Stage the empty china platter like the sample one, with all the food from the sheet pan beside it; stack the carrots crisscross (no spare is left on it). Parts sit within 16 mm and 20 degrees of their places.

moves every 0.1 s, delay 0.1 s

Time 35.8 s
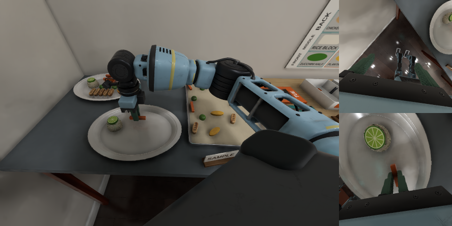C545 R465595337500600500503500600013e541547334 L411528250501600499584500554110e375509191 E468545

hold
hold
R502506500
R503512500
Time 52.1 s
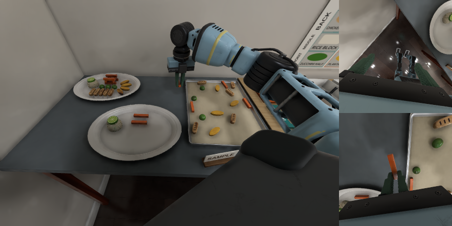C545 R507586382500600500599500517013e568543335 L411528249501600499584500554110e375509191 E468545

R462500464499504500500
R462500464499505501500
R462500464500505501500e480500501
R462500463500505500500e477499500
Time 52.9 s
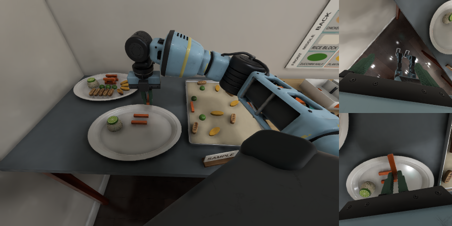C545 R473586349500600500600500503013e550545335 L411528250501600499584500554110e375509191 E468545

R469505470500504501500
R476507476500504501500
R486505487
hold
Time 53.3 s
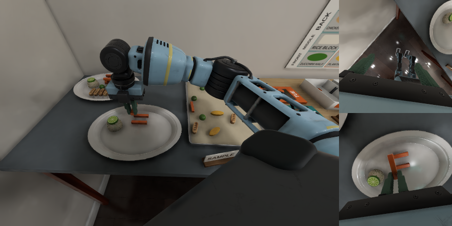C545 R461588337499600500600501497013e538546333 L411528249501600499584500554110e375509191 E468545

R500500500
hold
R500501500
R499509500500500499500
R499518499
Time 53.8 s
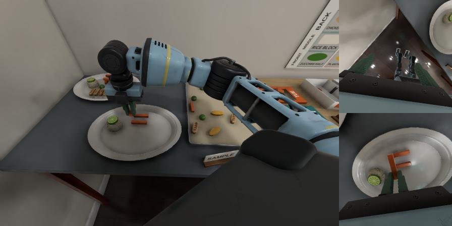C545 R461588337499600500600501497013e537547333 L411528250501600499584500554110e375509191 E468545

R499520499
R500517500
R500513500e501503500
R500509500
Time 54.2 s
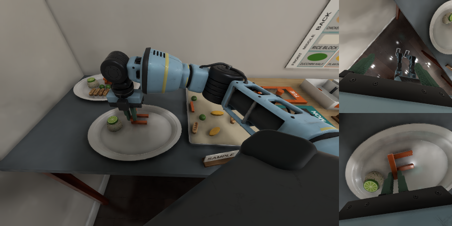C545 R460596337500600500600500497013e537551332 L411528249501600499584500554110e375509191 E468545

R500504500
R500502500500500500510
hold
hold
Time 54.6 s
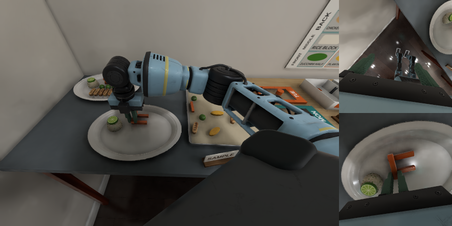C545 R460599337500600500600500497019e537551332 L411528250501600499584500554110e375509191 E468545

R500500500
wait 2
R500492500
R502484501501500500496
R510477504501499500500
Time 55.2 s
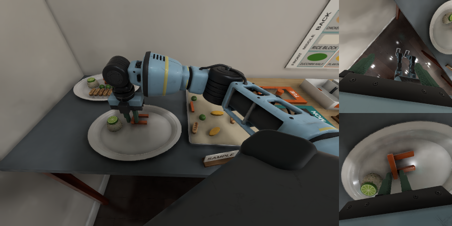C545 R460598337500600500600500497023e537551332 L411528250501600499584500554110e375509191 E468545

R522476508
R535481513
R544488516500499500500
R548495518e546497504
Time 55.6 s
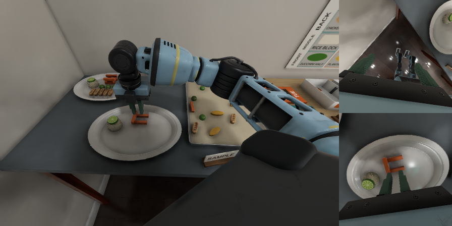C545 R472587341500600501600500498019e550547335 L411528250501600499584500554110e375509191 E468545

R548498518499499499500e544497502
R549499518499499499500e545498499
R549500518500499500500
R548499518500499500500
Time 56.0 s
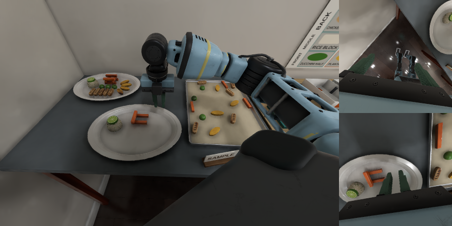C545 R490586348500600500600500499019e565546336 L411528249501600499584500554110e375509191 E468545

R548501518500499499500
R548503518
R546506517500499500500
R540510515
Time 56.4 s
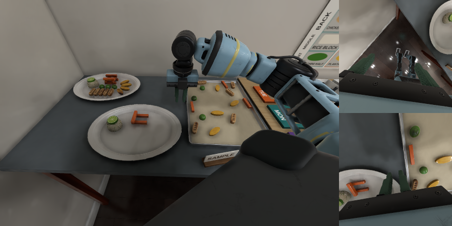C545 R511587356500600501600500501019e583546332 L411528249501600499584500554110e375509191 E468545

R530512511500499500500e524498490
R516508506e511499495
Re502500499
R500501500
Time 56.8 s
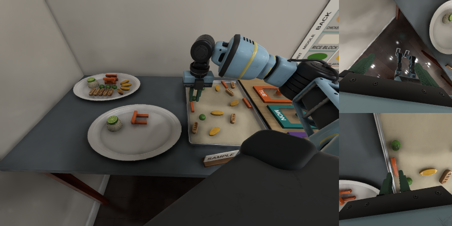C545 R525591361500600500600500502019e594547328 L411528249501600499584500554110e375509191 E468545

hold
R500501500
R499510499500499500500
R498520498
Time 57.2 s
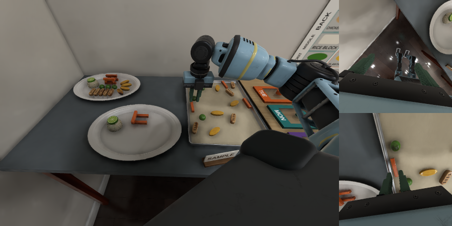C545 R525592361500600500600500502019e594547328 L411528249501600499584500554110e375509191 E468545

R499522498500499500500
R500518499
R500513500
R500509500
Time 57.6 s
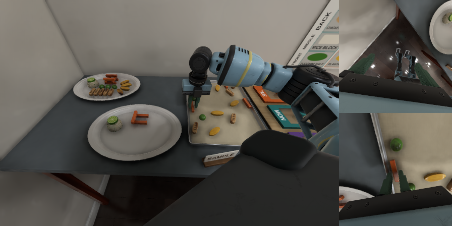C545 R524600360500600500600500504019e594550328 L411528249501600499584500554110e375509191 E468545

hold
hold
R500500500500500500497
R500500500500500500496
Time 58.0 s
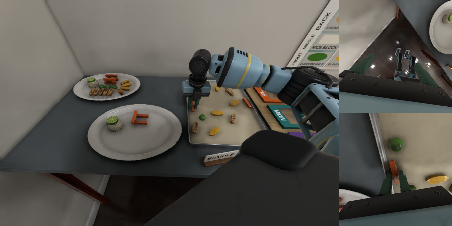C545 R524602361500600500600500504016e594550328 L411528249501600499584500554110e375509191 E468545

R500500500500500500497
hold
R500500500500500500497
hold
hold
R500500500500500500496
R500500500500500500508
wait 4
R500492500
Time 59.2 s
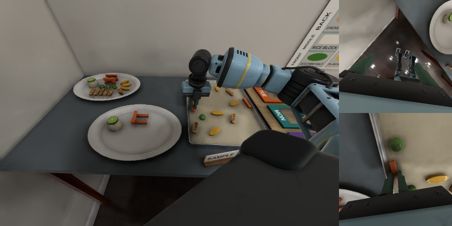C545 R524602361500600500600500504013e594550328 L411528249501600499584500554110e375509191 E468545

R499484500499500500500
R491475497
R481472493500501500500
R467477488e475492511
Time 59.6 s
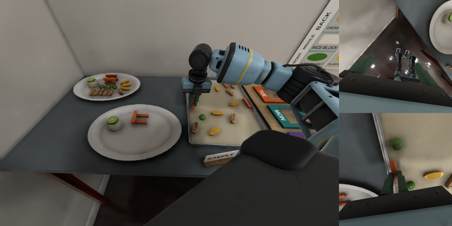C545 R523596360500600499600500503013e593549328 L411528249501600499584500554110e375509191 E468545

R456485484500502499500e465494513
R451492482e458497513
R450497482500501500500
R449500481500501501500
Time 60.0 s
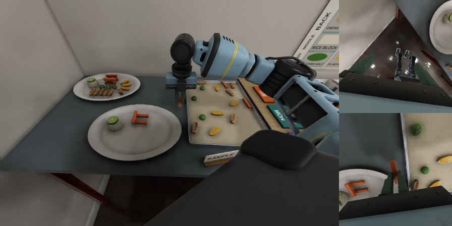C545 R506588354501600500600499501013e579546334 L411528250501600499584500554110e375509191 E468545

R450501481500502501500
R449502481
R451504483500502500500e455499500
R459508485
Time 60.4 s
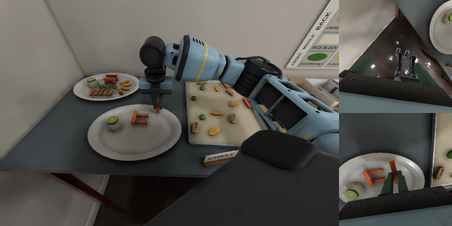C545 R483588345500600500600500499013e558548336 L411528249501600499584500554110e375509191 E468545

R469509488500501501500
R483507494
hold
R500500500
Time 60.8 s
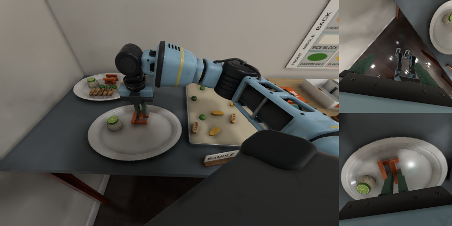C545 R470592340500600500600500497013e546548335 L411528249501600499584500554110e375509191 E468545

hold
R501501500
R501506500
R501511499
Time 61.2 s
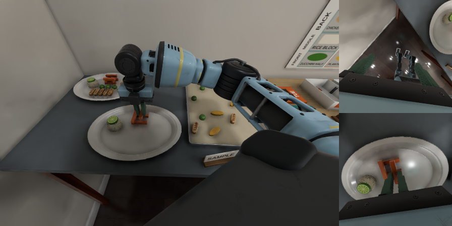C545 R470592340500600500600500497013e546549335 L411528249501600499584500554110e375509191 E468545

R501513499
R501512500
R500509500
R500506500
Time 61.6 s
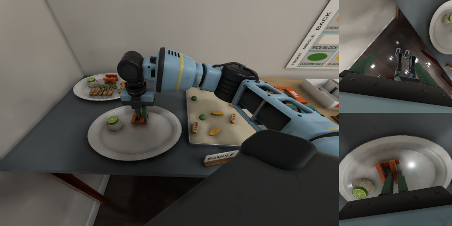C545 R470597340500600500600500497013e547551334 L411528249501600499584500554110e375509191 E468545

R500503500
R500501500500500500511
hold
hold
